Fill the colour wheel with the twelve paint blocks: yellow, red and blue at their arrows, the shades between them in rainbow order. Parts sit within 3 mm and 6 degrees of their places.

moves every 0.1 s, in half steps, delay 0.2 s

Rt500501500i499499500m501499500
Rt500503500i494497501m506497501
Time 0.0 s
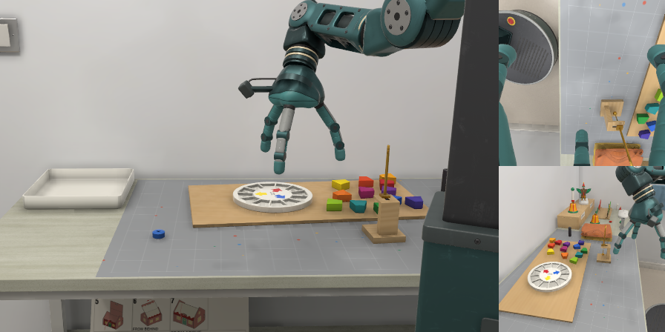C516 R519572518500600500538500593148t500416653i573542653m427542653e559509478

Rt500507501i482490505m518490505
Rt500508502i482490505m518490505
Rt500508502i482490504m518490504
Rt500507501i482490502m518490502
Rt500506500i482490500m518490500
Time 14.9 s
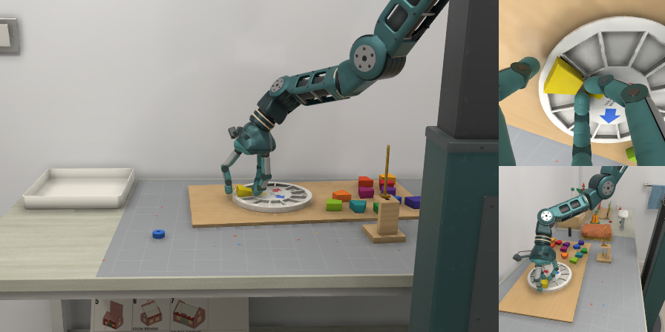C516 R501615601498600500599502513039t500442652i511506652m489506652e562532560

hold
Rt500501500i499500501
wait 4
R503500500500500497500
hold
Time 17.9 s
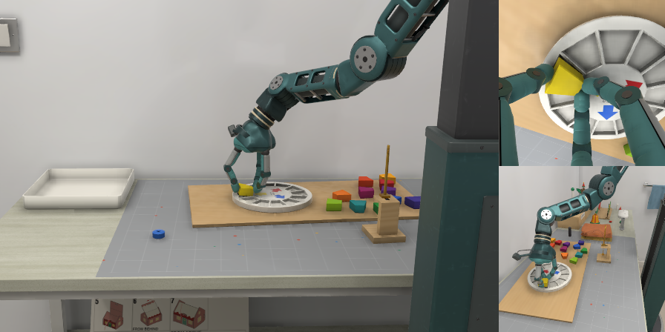C516 R501614601500600500599500513024t500457653i508505653m492505653e562532560

hold
hold
R496502499504500482500
R491502497507498467500
R490502499505498472500
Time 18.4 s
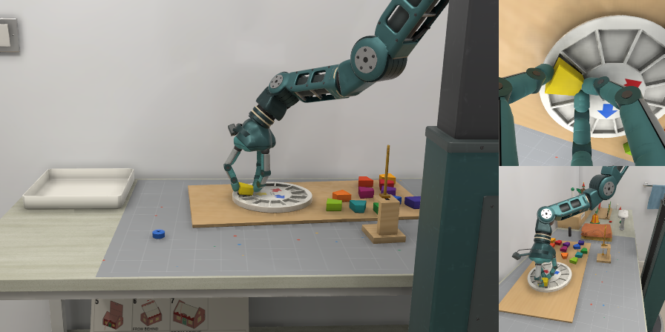C516 R501613601500600500599500513024t500457653i508505653m492505653e562532559

R497506500
R500508500
R503510500t500508499m501499500
Ri494497497
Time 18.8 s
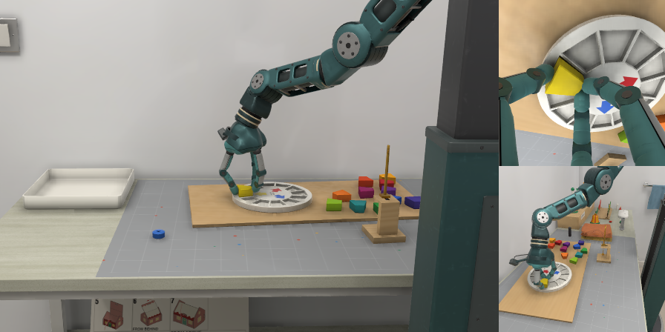C516 R500613601517599503598483514024t500457653i508505653m492505653e553526563

R503510500
hold
Rm503499498
R503510500500502500500t500505499
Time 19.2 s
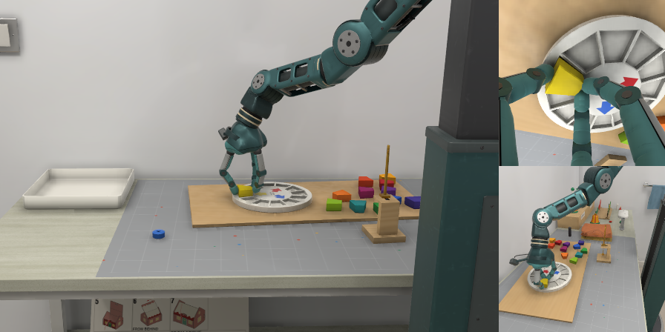C516 R500614601516599503598484514025t500457653i508505653m491505653e553525563

R504506501496502516500
R506500500493500530500
R503494500496500524500
R503490500499500510500m502499499
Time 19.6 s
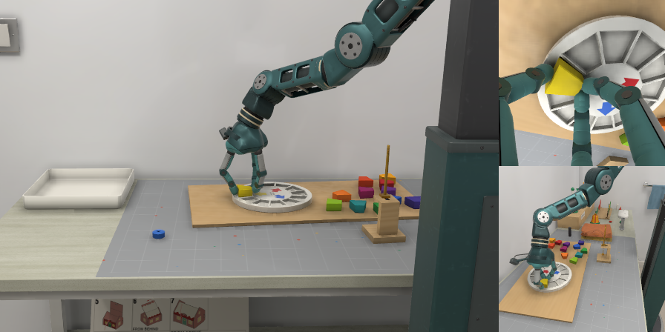C516 R501614601511599502598489513025t500456653i508504653m491505653e556527562

Rm501499499
R501498499i496497498
Rt500506499m501499500
hold
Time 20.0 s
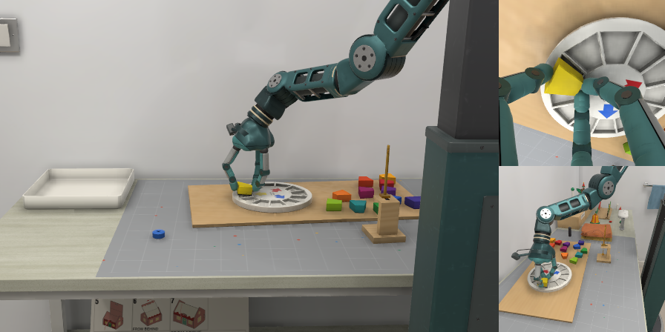C516 R501613601500600500599500514025t500456653i507504653m491505653e562532560

R500500500500500497500
R497500500503498483500
R494500500505498469500
R496504501505498474500
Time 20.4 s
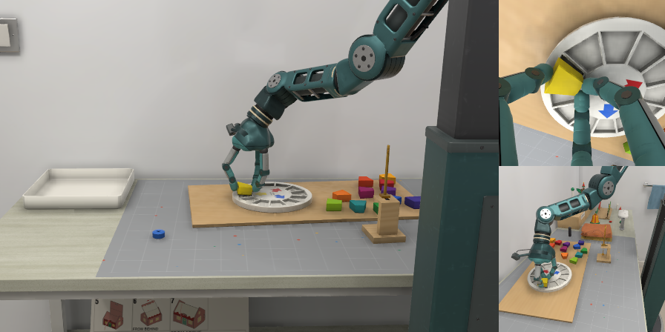C516 R501613601501600500599499514025t500456653i507504653m491505653e561531560

R499510501
R501510499499500499500
R503510500
Rt500504500
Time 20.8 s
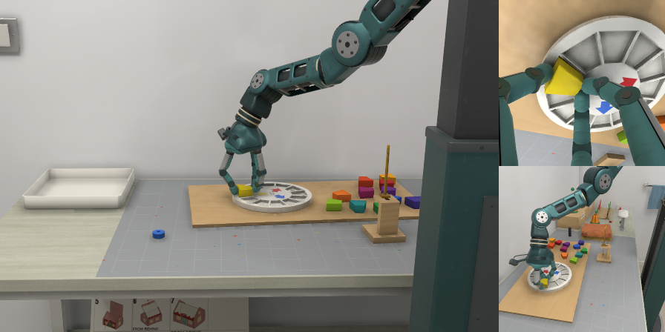C516 R500613601516599503598483515025t500456653i508504653m491505653e553525563

hold
hold
R503506500501500499500
R504502499501500501500
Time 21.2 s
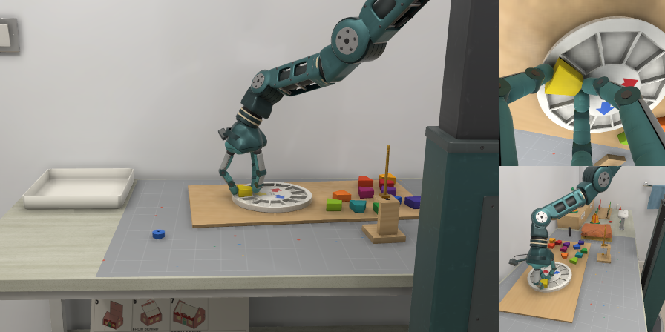C516 R500614601515599502598485515025t500456653i508504653m491505653e552524564

R504502499500500506500
R504502499499500510500
R504500499
hold
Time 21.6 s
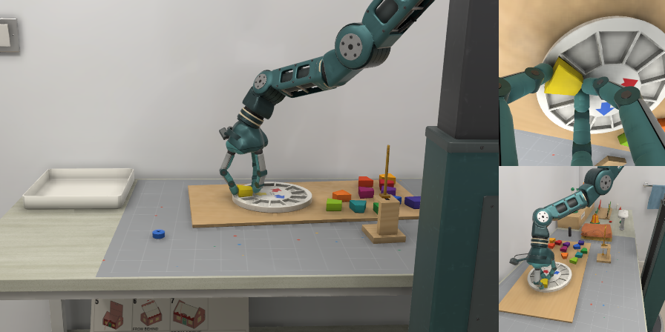C516 R501614601513599503598487515025t500456653i507504653m491505653e555527562

hold
hold
Rt500488500i502501500m501500500
Rt500486500i504502500
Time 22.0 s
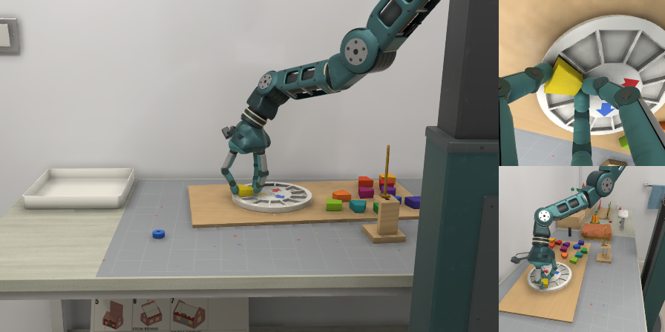C516 R501614601510599502598490515026t500455653i507504653m491505653e557529561

Rt500486500
R501500499t500494499m499501500
Rt500502499
Rt500505499i500500499m498501499
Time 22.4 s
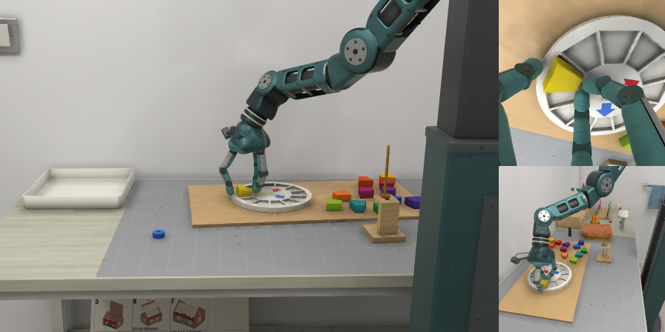C516 R501614601510599502598490515036t500442653i510506653m492505653e557529561

Rt500504500
hold
Rt500501500
hold
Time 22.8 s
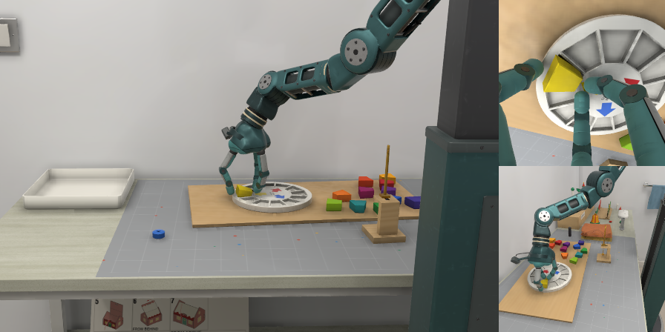C516 R501614601510599502598490515036t500445653i510506652m490506652e557529561

hold
R504500501499502507500
R507500501497502514500
R510502501496502516500
R510502501497502511500
R510502501
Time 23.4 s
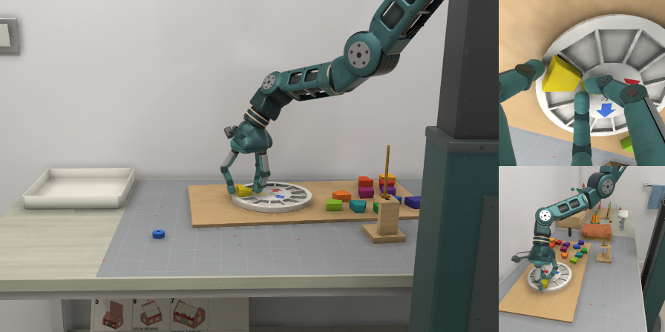C516 R502614601506600501599494514035t500446652i510506652m490506652e560531560

R507502501
R504500501
R504502501
hold
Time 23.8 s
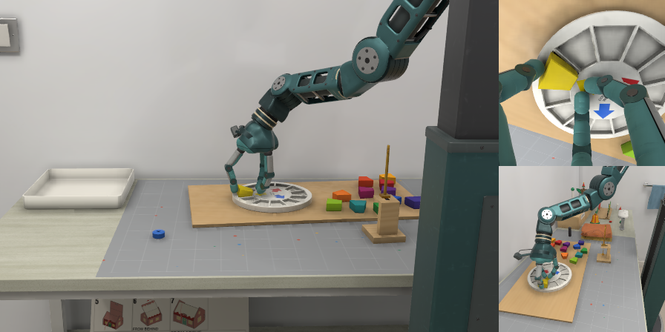C516 R503614601500600500599500513035t500446652i510506652m490506652e563533559

R503500500
Rt500501500
hold
Rt500502500
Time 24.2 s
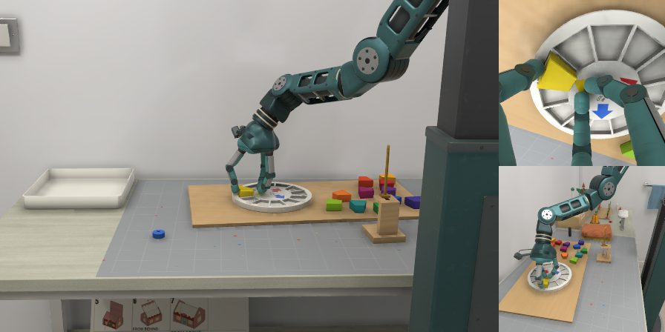C516 R504614602501600500599499513036t500446652i510506652m490506652e564533559

hold
R500502500t500503501
R500504500
R499504501t500502501
R497504500t500502500
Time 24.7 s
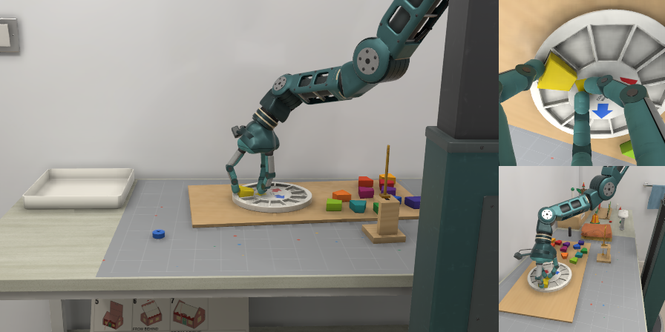C516 R504614602501600500599499513035t500446653i510506652m490506652e564533559

Rt500502499
R497500500t500501498
R494500500t500500498
R492498500t500499498
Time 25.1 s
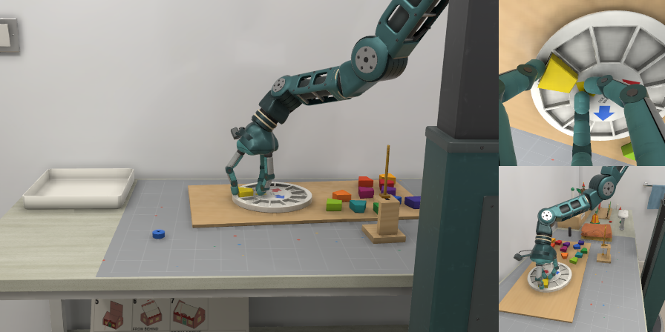C516 R503615601501600500599499513035t500447653i510506652m490506652e563532560

R493498499t500499500
Rt500499501
hold
Rt500500501
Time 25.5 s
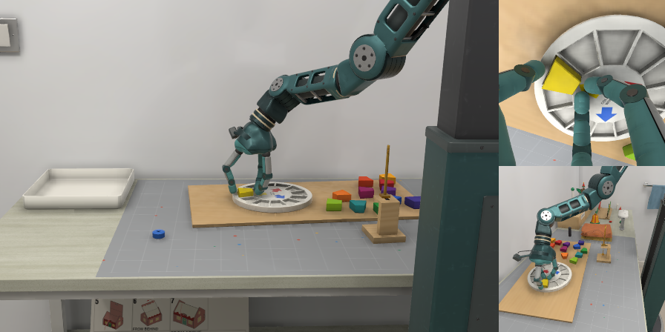C516 R502615601501600500599499513035t500447651i510506652m490506652e562532560

R500498500
R500484500
R503472500
R506464500
R516466504
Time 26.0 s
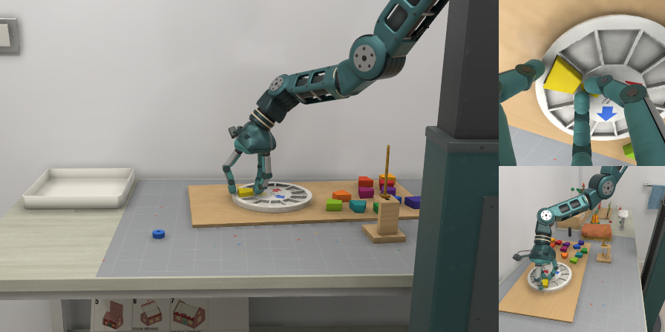C516 R502614601501600500599499513035t500446652i510506652m490506652e562532560

R544476512499504501500
R577488522499508501500
R608496527500510500500
R623498531500510500500
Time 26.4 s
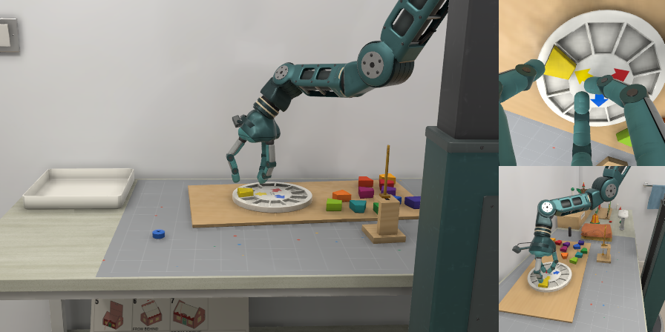C516 R506607602500600500599500512035t500446652i510506652m490506652e567535557

R632500534500512500500
R631502535501512499500
R631502535500512497500
R632502534500512497500
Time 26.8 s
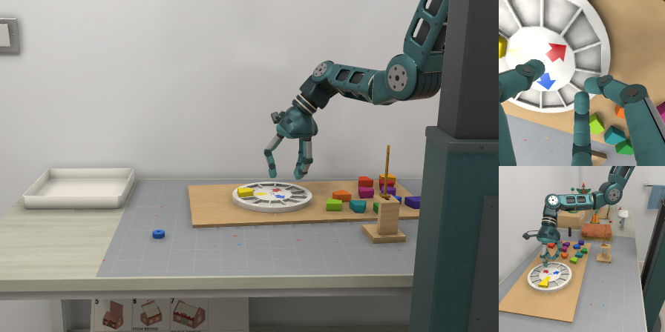C516 R530607608499600500600501505035t500446652i510506652m490506652e581541553

R632500534499512499500
R632500534499510499500
R632502537501512499500
R631504535501512499500
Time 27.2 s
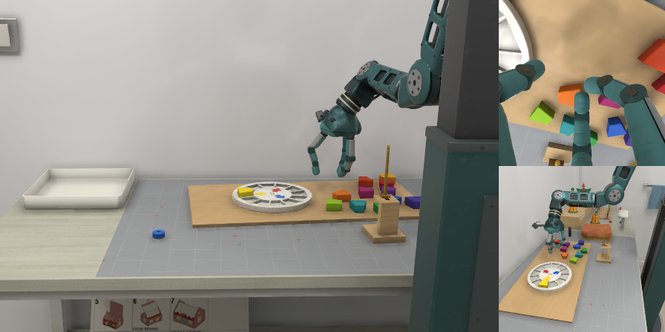C516 R557607615499600500600501496035t500446652i510506652m490506652e590543551

R621510531500510497500
R604516528500508497500
R571516519500506497500
R540512511
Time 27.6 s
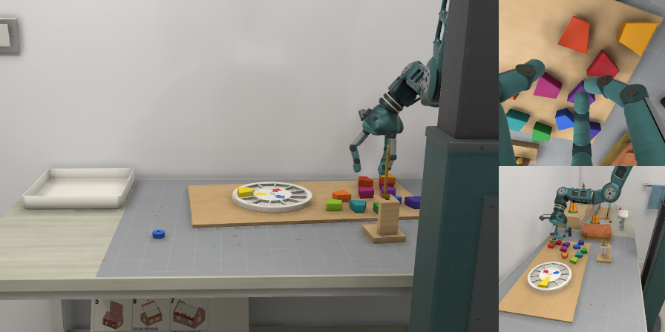C516 R584608622499600500599501488035t500446652i510506652m490506652e598542554

hold
R503502500500502500500
hold
hold
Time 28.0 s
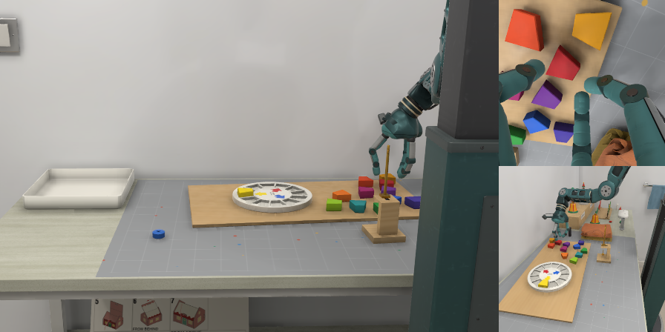C516 R594610625500600500599500486035t500446652i510506652m490506652e601540558

R501512501
R503520503
R503522503
R503516503
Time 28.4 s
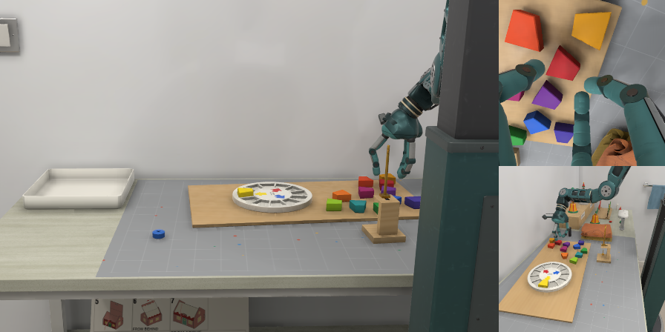C516 R594611625500600500599500485035t500446652i510506652m490506652e601540558

R501510501
hold
R501502499
R504500499
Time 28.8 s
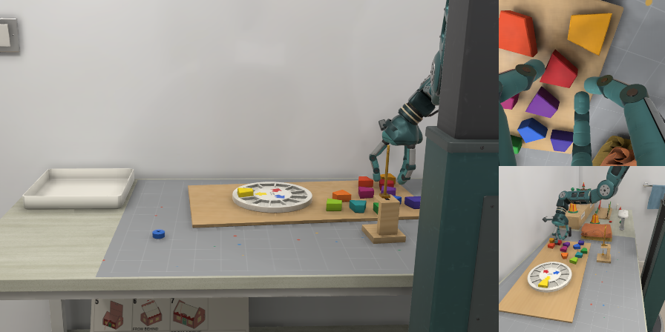C516 R594615625500600500599500485035t500446652i510506652m490506652e602540560

R507500498
R507500498
R503500500
R497500500
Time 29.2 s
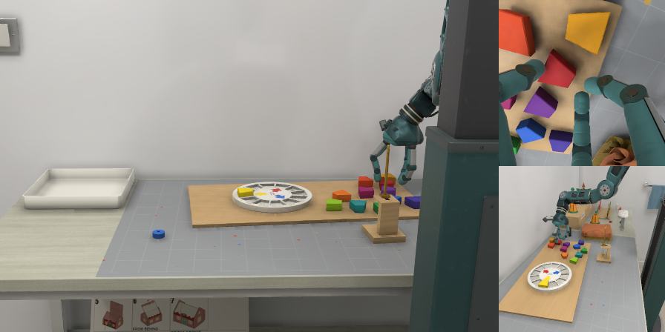C516 R595615625500600500599500485035t500446652i510506652m490506652e602540560

R494500500
R493500502
hold
hold
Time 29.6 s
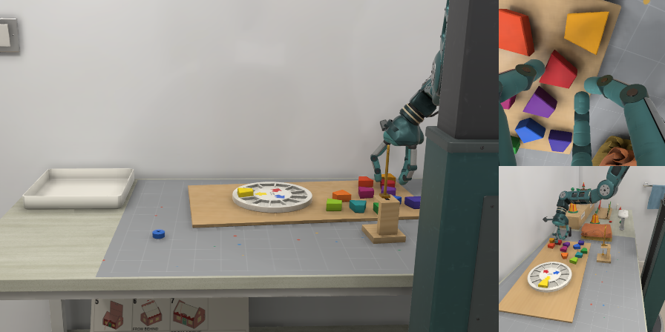C516 R595615625500600500599500485035t500446652i510506652m490506652e602540560

hold
R499504499500498500500
R497506500
R497508500
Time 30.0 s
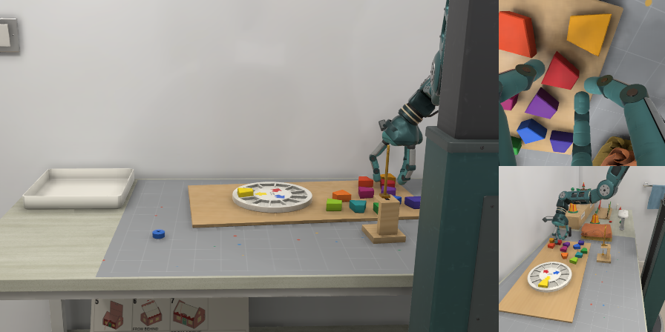C516 R595615625500600500599500485035t500446652i510506652m490506652e602539560

R500508500
R500506500
hold
hold
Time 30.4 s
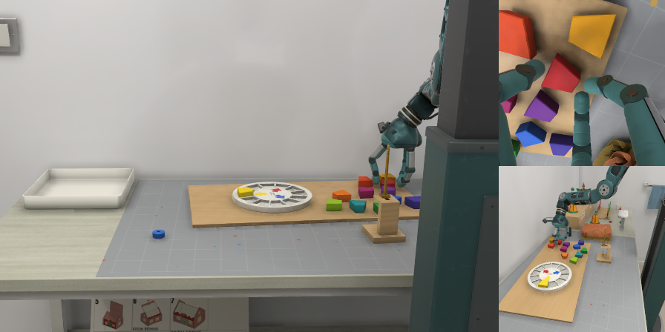C516 R594617625500600500599500486035t500446652i510506652m490506652e602539560

hold
Rt500511500i496498500m503498500
hold
Rt500511500i497498500
Rt500508500
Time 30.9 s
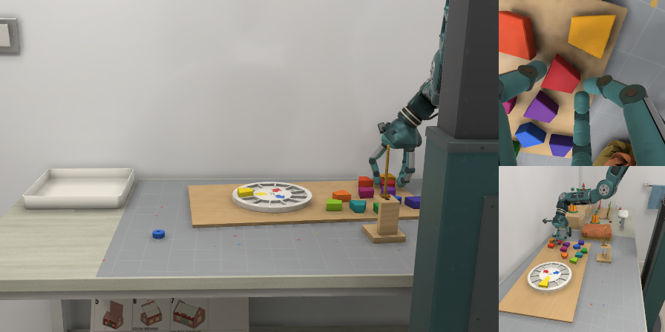C516 R594617625500600500599500486030t500452653i509505652m491505652e602539560

Rt500510500
Rt500511499i498499500m503499500
Rt500513497i497498499m504498499
Rt500514497i495497498m505497498
Rm505497497
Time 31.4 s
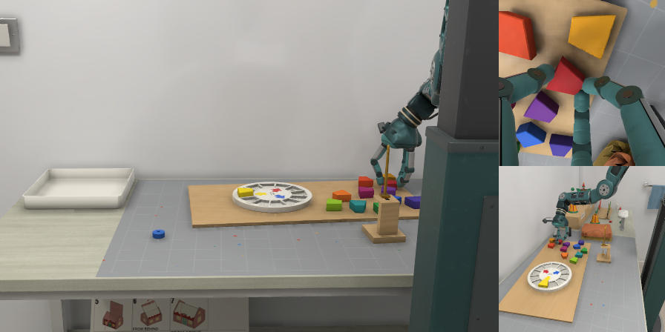C516 R594617625500600500599500486025t500458654i508505653m492505653e602539560

Rt500514497i494496496
hold
hold
R500480500
R500460500
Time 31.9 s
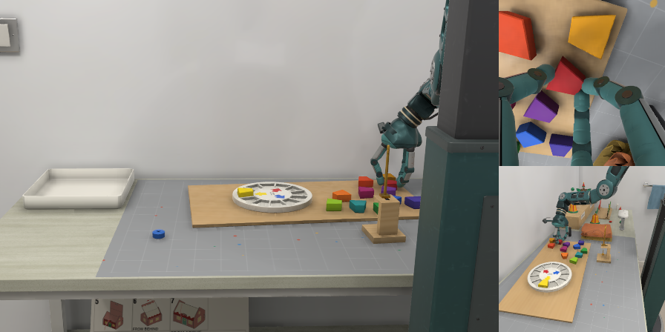C516 R594617625500600500599500486024t500458653i508505653m492505653e602539560

R500450500
R499452499499498499500
R489464500500486500500
R476480499500468500500
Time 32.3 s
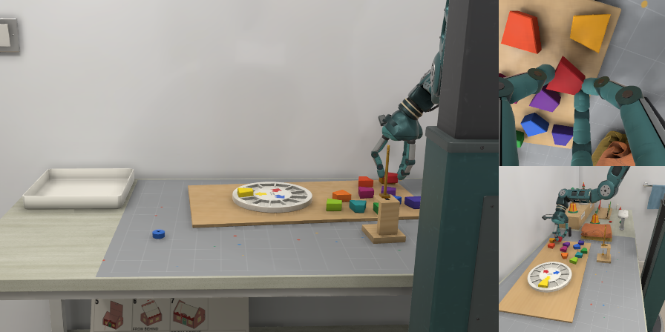C516 R594610625500600500599500485024t500458653i508505653m492505653e601540558

R456492499501440499500
R441496498501414499500
R425498497501398499500
R421498498501394499500
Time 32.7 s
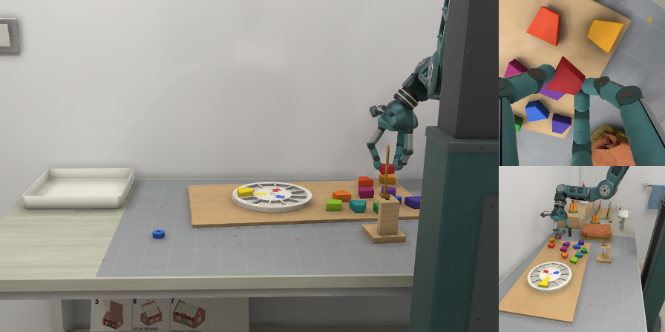C516 R590605625501600501600499508024t500458653i508505653m492505653e600539561

R417498500501392496500
R417498500501392496500
R415500498501392496500
R419500497501392496500
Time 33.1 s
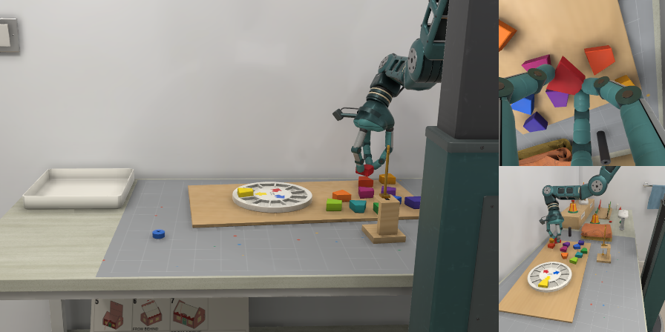C516 R574605624502600503568497574024t500458653i508505653m492505653e591533572

R431498491499390496500
R440498487497388497500
R446500481494386497500
R449500478494386497500
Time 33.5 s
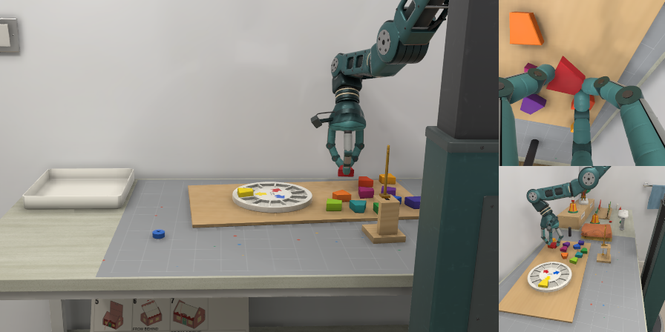C516 R558605624502600505497495600024t500458653i508505653m492505653e577525580

R450500479496386499500
R449502481496386499500
R445502482496386499500
R443500484496386499500
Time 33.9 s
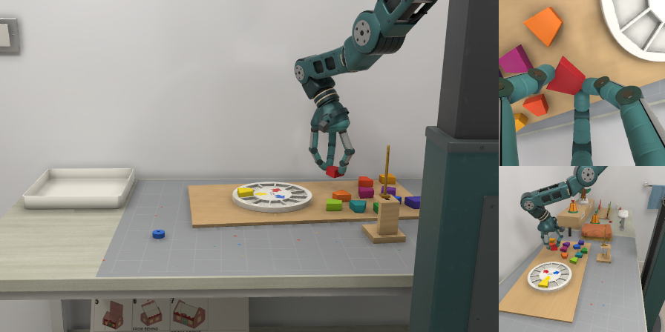C516 R547605620501600502425499566024t500458653i508505653m492505653e565521578

R442500485497388500500
R439502485499388501500
R438502487500388500500
R436502488500390500500
